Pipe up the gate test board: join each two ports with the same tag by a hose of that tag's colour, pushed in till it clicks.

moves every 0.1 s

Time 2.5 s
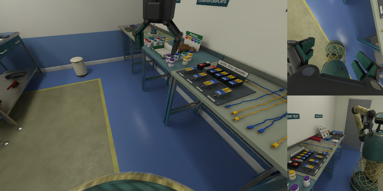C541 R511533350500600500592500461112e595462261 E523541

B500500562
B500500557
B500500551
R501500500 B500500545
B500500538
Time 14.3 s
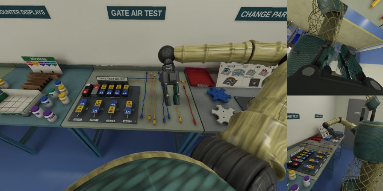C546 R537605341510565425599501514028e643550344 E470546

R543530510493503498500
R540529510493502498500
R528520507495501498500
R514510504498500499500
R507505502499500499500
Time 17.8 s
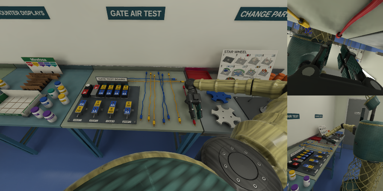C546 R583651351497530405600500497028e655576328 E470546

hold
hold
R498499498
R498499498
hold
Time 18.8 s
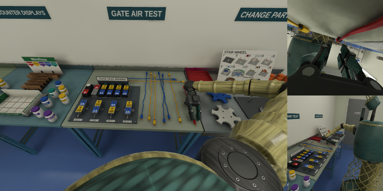C546 R584655351496528404600500496028e656577330 E470546

R501513501
R500507500
R499502499
hold
R498500499
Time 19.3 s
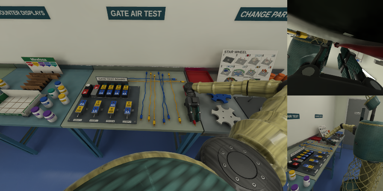C546 R583658351497528404600500496028e654577331 E470546

hold
R499500499500500500472
hold
hold
hold
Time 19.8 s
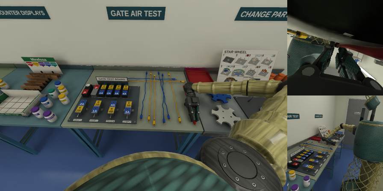C546 R583658351497528404600500497015e654577332 E470546

hold
hold
hold
hold
R501500500
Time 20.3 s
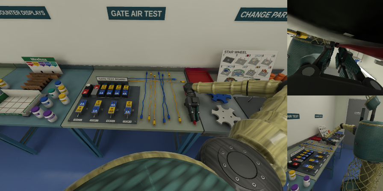C546 R583658351497528404600500497015e654577332 E470546

hold
hold
hold
R495492503507499499500
R488484507513497499500
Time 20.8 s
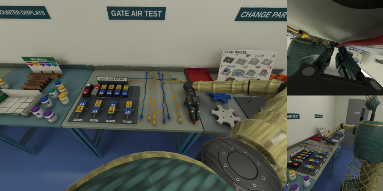C546 R583656352498535406600500498015e655577331 E470546

R475479508515496500500
R461479508515496500500
R451482509515496500500
R447484509514497500500e485500522
R446486509513497501500e482501524
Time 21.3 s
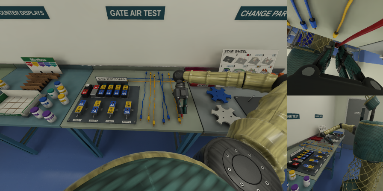C546 R558646357505559420600499506015e649575336 E470546

R447487509512497501500e479501526
R447489510512498501500e476500528
R447491511511498501500e474498530
R448492512511498502500e471499530
R449492513511498502500
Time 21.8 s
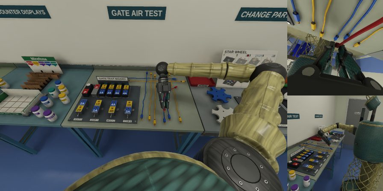C546 R534640363508574433599499511015e638575354 E470546

R450493513510498502500
R448492513510498502500
R446492512511497502500e461496531
R446492512511497502500e459497529
R447493512510498501500e459496527
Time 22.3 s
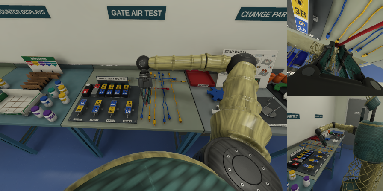C546 R502636371509587451599499516015e616572371 E470546

R448493513510498502500e457494525
R448494514510498502500e456493523
R447493513509498502500e455492521
R446493513510498502500e454492519
R447494513510497502500e454493517
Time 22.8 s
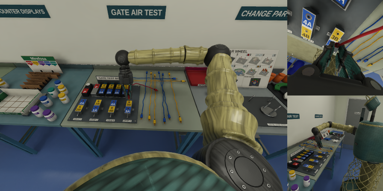C546 R473631378507595468598499520015e591567383 E470546

R447494514510497502500e454494515
R447495515510498503500
R447496514510498503500
R447495514510498502500e453492508
R447496515510498502500e453494506
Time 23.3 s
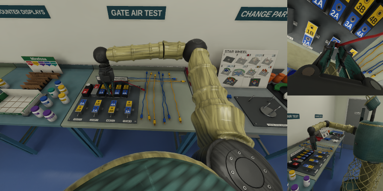C546 R444628386505599485597499525015e564563390 E470546

R447497515510497503500e454494504
R447497516510497503500e453496503
R447499515510497503500e453497501
R447502516511497503500e454495498
R448504517511498504500e456498497
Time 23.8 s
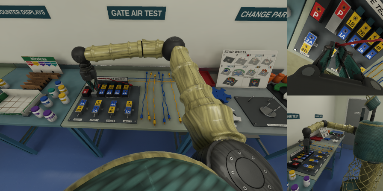C546 R415628395500600504595499530015e537561391 E470546

R449505518511498504500e456498495
R451509519512497504500e458500494
R458516518512497504500e466508495
R468517518511497504500e477508496
R481519514509498503500
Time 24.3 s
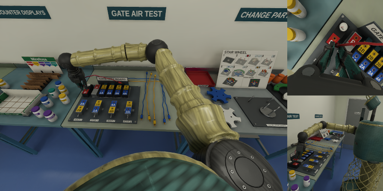C546 R392635404493597523594499535015e517563388 E470546

R491514511506499503500
R497507507503499502500
hold
R501501500
hold
hold
